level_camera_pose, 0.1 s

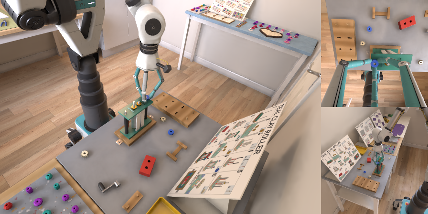R -11 485 558, 0 100 1, -93 0 -37, 19, tips 0 -16 199, 14 8 199, -13 8 199. Base. Camera 637, 7 69 72, 100 -10 0
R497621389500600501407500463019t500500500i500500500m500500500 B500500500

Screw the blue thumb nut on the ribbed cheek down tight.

R497621389500600500407500462023t500498500i501501500m498501500
